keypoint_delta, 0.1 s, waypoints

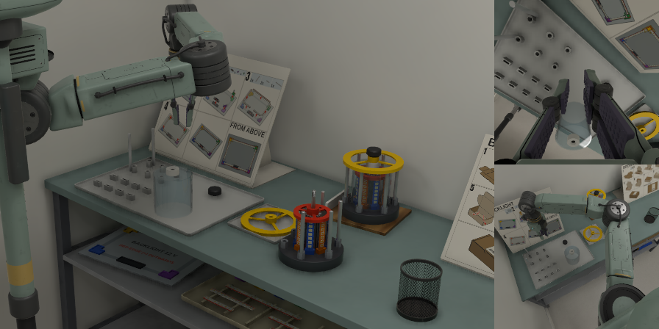R -147 653 1934, 0 100 -1, 100 0 -2, 19. Camera 827, 1 37 93, 100 -2 0

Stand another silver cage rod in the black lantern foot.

R428499576500500500500500506
